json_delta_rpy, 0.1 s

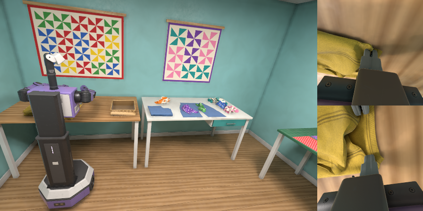R 627 -10 18, -9 28 -96, 100 3 -8, 0. L 626 97 18, -8 -28 -96, 100 -1 -8, 4. Base. Camera -1362 -675 881, 90 -17 -39, -15 -98 9

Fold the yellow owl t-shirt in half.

{"right": {"position": {"x": 0.1, "y": 0.2, "z": 4.0}, "rotation": {"roll": -0.3, "pitch": -0.3, "yaw": 0.0}}, "left": {"position": {"x": 0.2, "y": 0.0, "z": 2.5}, "grip": 0.05}}
